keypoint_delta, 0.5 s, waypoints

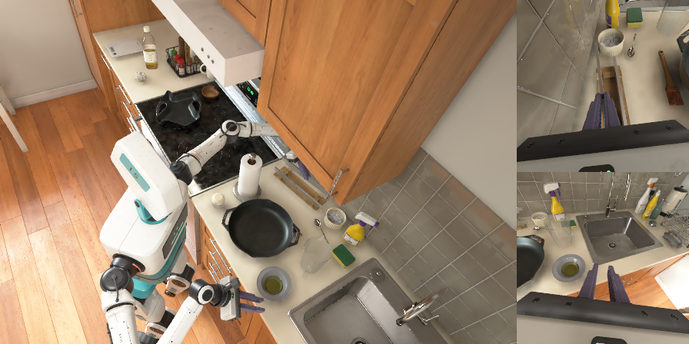R 146 1245 396, 76 64 7, 9 0 -100, 23. L 406 1386 1093, 44 80 -40, -68 1 -73, 8. Base. Camera 1473, 9 78 62, 99 -11 0

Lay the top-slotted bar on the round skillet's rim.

R500500500 L494438403525499526508500519 B500500500
